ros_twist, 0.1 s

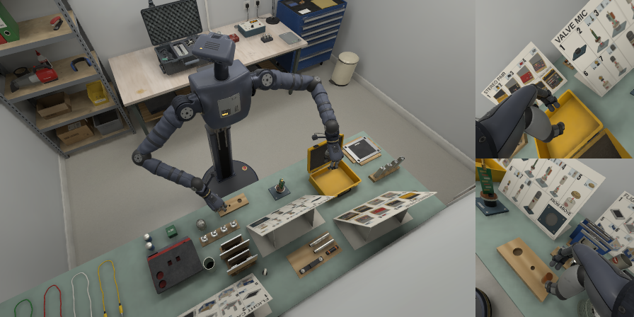R 420 -228 886, -7 19 -98, 94 33 0, 30, tips 15 24 125, 23 69 125, 6 69 125, -10 40 66, -21 39 60. L 539 400 1014, 0 0 -100, -98 19 0, 30, tips 15 -24 124, 23 -69 125, 6 -69 125, -10 -40 66, -21 -39 60. Base. Camera 972 -372 2153, -51 24 -82, 46 89 -3

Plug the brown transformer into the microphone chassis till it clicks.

right_twist: {linear: {x: 0.002, y: 0.000, z: -0.080}, angular: {x: 0.00, y: 0.00, z: 0.00}}
right_gripper: {position: 0.030}
right_thumb: {thumb_x: 0.000, thumb_y: 0.000, thumb_z: 0.000}
right_index: {index_x: 0.000, index_y: 0.000, index_z: 0.000}
right_middle: {middle_x: 0.000, middle_y: 0.000, middle_z: 0.000}
right_ring: {ring_x: 0.000, ring_y: 0.000, ring_z: 0.000}
right_little: {little_x: 0.000, little_y: 0.000, little_z: 0.000}
left_twist: {linear: {x: 0.000, y: 0.000, z: 0.000}, angular: {x: 0.00, y: 0.00, z: 0.00}}
left_gripper: {position: 0.030}
left_thumb: {thumb_x: 0.000, thumb_y: 0.000, thumb_z: 0.000}
left_index: {index_x: 0.000, index_y: 0.000, index_z: 0.000}
left_middle: {middle_x: 0.000, middle_y: 0.000, middle_z: 0.000}
left_ring: {ring_x: 0.000, ring_y: 0.000, ring_z: 0.000}
left_little: {little_x: 0.000, little_y: 0.000, little_z: 0.000}
cmd_vel: {linear: {x: 0.000, y: 0.000}, angular: {z: 0.00}}
